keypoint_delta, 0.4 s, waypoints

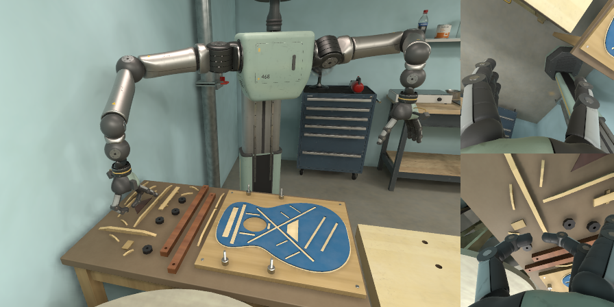R -373 561 796, 0 100 1, 53 -1 85, 14, tips 0 -17 129, 23 103 129, 0 15 131, -23 103 129. L 642 394 982, 1 100 1, -98 1 -17, 126, tips 0 76 145, 23 -74 147, 0 -74 147, -23 -74 147. Base. Camera 670, -1 41 91, 100 3 0

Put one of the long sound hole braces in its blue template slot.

R582510634516502505489497524t500500500i500500500m500499500r500500500 L500500501501500499501500499 B500500500
